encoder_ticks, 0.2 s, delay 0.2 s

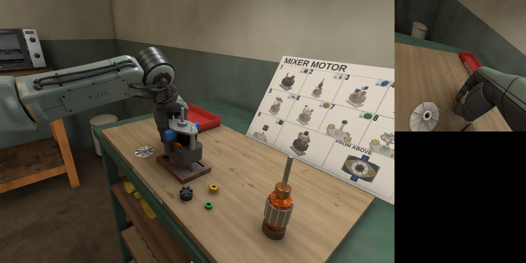R joints -14 19 80 27 -74 -48, 620 242 37, 0 0 -100, 49 87 0, 6, tips 20 39 149, 22 73 150, 8 54 76, -13 52 67. Torso joints 726. Camera 524 -346 350, 27 86 -43, 96 -29 2
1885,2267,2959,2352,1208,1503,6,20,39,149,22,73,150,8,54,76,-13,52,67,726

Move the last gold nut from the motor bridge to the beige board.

1885,2267,2960,2352,1208,1504,9,20,36,149,21,75,150,8,54,76,-13,52,67,726
